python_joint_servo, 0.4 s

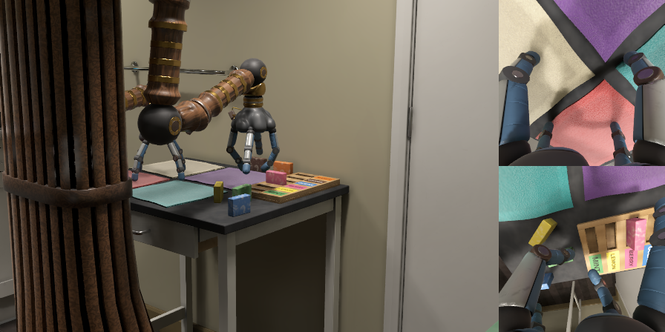R joints 6 -14 -12 125 -3 -110 62, 414 -191 924, 0 0 -100, 54 -84 0, 44, tips 0 -32 179, 146 0 157, 0 32 179, -146 0 157. L joints 6 -14 -3 113 -1 -100 87, 428 253 843, 0 0 -100, 0 -100 0, 195, tips 0 110 179, 110 0 179, 0 -110 179, -110 0 179. Torso joints 565. Base. Camera -1085 -1470 1327, 74 64 -20, 65 -76 0
right.servo_j([0.100, -0.245, -0.205, 2.173, -0.052, -1.928, 1.085])
right.gripper.move(0.044)
right.move_thumb(0.000, -0.032, 0.179)
right.move_index(0.146, 0.000, 0.157)
right.move_middle(0.000, 0.032, 0.179)
right.move_ring(-0.146, 0.000, 0.157)
left.servo_j([0.099, -0.242, -0.051, 1.979, -0.011, -1.737, 1.520])
left.gripper.move(0.195)
left.move_thumb(0.000, 0.110, 0.179)
left.move_index(0.110, 0.000, 0.179)
left.move_middle(0.000, -0.110, 0.179)
left.move_ring(-0.110, 0.000, 0.179)
torso.move(0.565)
base.move(0.000, 0.000, 0.000)

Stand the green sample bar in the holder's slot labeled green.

right.servo_j([0.142, -0.330, -0.224, 2.238, -0.076, -1.910, 1.297])
right.move_thumb(0.000, -0.031, 0.179)
right.move_index(0.145, 0.000, 0.158)
right.move_middle(0.000, 0.031, 0.179)
right.move_ring(-0.145, 0.000, 0.158)
